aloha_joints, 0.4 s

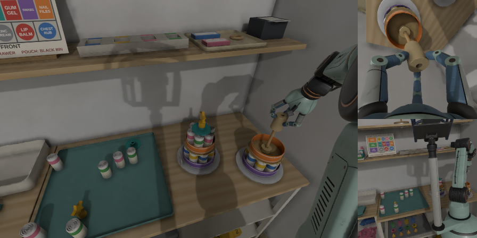R joints 53 17 91 24 54 -55, 389 -402 314, 35 -6 -94, 92 -15 35, 40, tips 0 -28 146, 24 14 146, -24 14 146. Torso joints 287. Base. Camera 51 178 730, 72 -29 -63, -37 -93 0
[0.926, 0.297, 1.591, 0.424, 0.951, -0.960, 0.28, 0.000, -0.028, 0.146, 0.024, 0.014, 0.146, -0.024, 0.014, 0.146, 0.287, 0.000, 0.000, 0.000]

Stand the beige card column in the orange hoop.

[0.909, 0.324, 1.578, 0.386, 0.953, -0.927, 0.18, 0.000, -0.016, 0.141, 0.008, 0.005, 0.139, -0.007, 0.004, 0.139, 0.287, 0.000, 0.000, 0.000]
